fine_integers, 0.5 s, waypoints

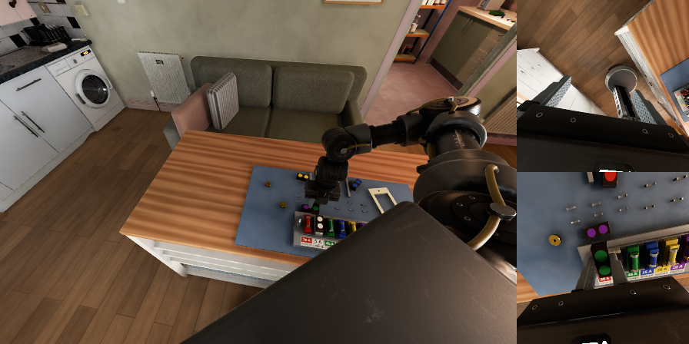R 336 -402 113, 0 0 -100, -60 -80 0, 25. L 463 432 568, 0 0 -100, 0 -100 0, 110. Base. Head -29 50. Camera 118 -37 740, 57 -31 -76, -48 -88 0
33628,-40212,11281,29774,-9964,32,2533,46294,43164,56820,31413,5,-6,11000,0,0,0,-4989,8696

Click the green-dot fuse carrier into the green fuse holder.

25935,-42626,10681,29741,-10004,-48,33,46277,43154,56820,31416,3,1,11000,-16,0,2,-4928,8693
